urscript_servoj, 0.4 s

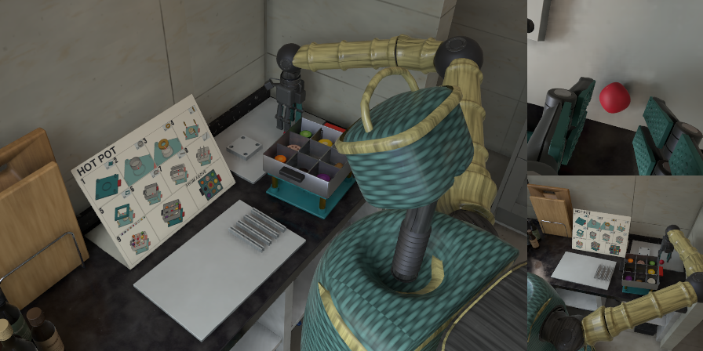R joints 118 52 49 86 -71 -74 13, 817 -445 78, -1 0 -100, 21 -98 0, 49. Torso joints 508. Base. Camera -230 523 1121, 58 -47 -67, -64 -77 -1
servoj([2.0648, 0.9020, 0.8537, 1.5019, -1.2319, -1.2987, 0.2303])
rq_move(144)
set_torso([0.508])
set_base([0.000, 0.000, 0.0000])

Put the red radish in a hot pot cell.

servoj([2.0542, 0.8991, 0.8475, 1.5017, -1.2352, -1.2807, 0.2321])
set_base([0.000, 0.000, 0.0003])
